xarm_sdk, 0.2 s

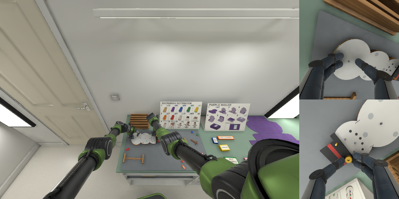R 592 -194 913, 3 2 -100, 71 70 3, 19, tips 0 -19 146, 12 18 146, -12 17 146. L 629 14 908, 1 -21 -98, 2 -98 21, 27, tips 0 23 145, 12 -21 147, -12 -22 146. Base. Camera 117 -18 1849, 72 -16 -68, -21 -98 0
right.set_servo_cartesian([592.2, -194.4, 913.3, 178.3, 0.4, 134.8])
right.set_gripper_position(131)
right.move_thumb(0.0, -19.0, 145.8)
right.move_index(11.5, 17.6, 146.1)
right.move_middle(-11.5, 17.4, 146.2)
left.set_servo_cartesian([628.8, 13.8, 908.3, 168.0, -0.1, 1.3])
left.set_gripper_position(185)
left.move_thumb(0.0, 23.1, 145.1)
left.move_index(11.5, -21.1, 146.5)
left.move_middle(-11.5, -21.7, 146.3)
base.move(0.0, 0.0, 0.0)

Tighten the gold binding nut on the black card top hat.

right.set_servo_cartesian([592.9, -196.4, 913.9, 180.4, -0.2, 176.3])
right.set_gripper_position(128)
right.move_thumb(0.0, -18.9, 144.9)
right.move_index(11.5, 17.5, 146.2)
right.move_middle(-11.5, 17.5, 146.2)
left.set_servo_cartesian([626.5, 13.7, 905.9, 167.9, 0.0, 1.3])
left.set_gripper_position(214)
left.move_thumb(0.0, 23.3, 145.0)
left.move_index(11.5, -23.2, 147.5)
left.move_middle(-11.5, -26.9, 148.1)
